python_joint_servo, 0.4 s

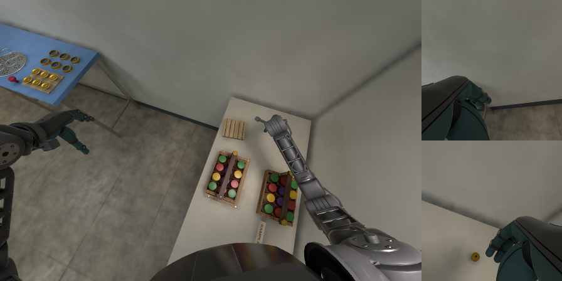R joints 1 28 -9 101 -6 -81 65, 496 -397 986, 0 0 -100, 63 -78 -1, 42, tips 15 18 124, 24 76 125, 6 75 125, -10 40 66. L joints 8 61 8 130 56 -89 31, 461 363 1290, 0 0 -100, -100 0 0, 96, tips 15 12 123, 21 -106 124, 4 -106 125, -13 -107 122. Torso joints 585. Base. Camera 213 -10 1722, 33 -6 -94, -18 -98 0
right.servo_j([0.011, 0.480, -0.160, 1.768, -0.099, -1.408, 1.143])
right.gripper.move(0.042)
right.move_thumb(0.015, 0.018, 0.124)
right.move_index(0.024, 0.076, 0.125)
right.move_middle(0.006, 0.075, 0.125)
right.move_ring(-0.010, 0.040, 0.066)
left.servo_j([0.138, 1.073, 0.146, 2.267, 0.981, -1.555, 0.535])
left.gripper.move(0.096)
left.move_thumb(0.015, 0.012, 0.123)
left.move_index(0.021, -0.106, 0.124)
left.move_middle(0.004, -0.106, 0.125)
left.move_ring(-0.013, -0.107, 0.122)
torso.move(0.585)
base.move(0.000, 0.000, 0.000)

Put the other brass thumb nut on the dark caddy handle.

right.servo_j([0.127, 0.521, -0.134, 1.467, -0.004, -1.163, 1.023])
right.move_index(0.025, 0.076, 0.125)
right.move_middle(0.006, 0.076, 0.125)
